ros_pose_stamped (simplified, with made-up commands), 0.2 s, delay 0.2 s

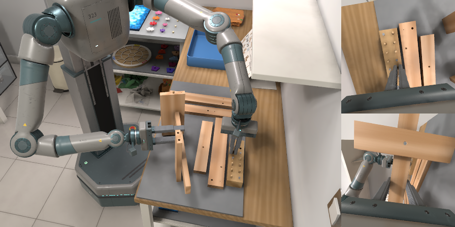R 583 -40 931, 66 75 0, 0 0 -100, 50. L 764 79 865, 0 0 -100, -85 -52 0, 6. Base. Camera 1085 -628 1818, -49 51 -71, 73 68 -1
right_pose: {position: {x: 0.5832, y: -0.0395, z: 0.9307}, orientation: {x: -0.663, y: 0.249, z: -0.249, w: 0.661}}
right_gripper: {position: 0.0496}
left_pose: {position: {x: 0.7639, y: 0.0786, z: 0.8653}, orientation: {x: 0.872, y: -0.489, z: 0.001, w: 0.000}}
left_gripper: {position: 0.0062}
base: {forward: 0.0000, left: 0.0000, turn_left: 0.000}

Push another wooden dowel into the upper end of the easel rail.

right_pose: {position: {x: 0.5832, y: -0.0393, z: 0.9306}, orientation: {x: -0.663, y: 0.249, z: -0.248, w: 0.661}}
right_gripper: {position: 0.0395}
left_pose: {position: {x: 0.7623, y: 0.0761, z: 0.8971}, orientation: {x: 0.873, y: -0.487, z: 0.001, w: 0.000}}
left_gripper: {position: 0.0002}
base: {forward: -0.0001, left: 0.0001, turn_left: 0.000}
